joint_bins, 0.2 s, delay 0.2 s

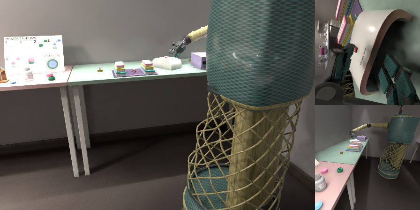R joints 92 32 60 56 -9 -76 -18, 904 -163 887, -25 82 -51, 14 -49 -86, 62. Torso joints 628. Base. Camera -811 949 1233, 81 -46 -36, -49 -87 -1

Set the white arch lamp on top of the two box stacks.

127 127 128 130 128 131 128 140 128 128 128 128
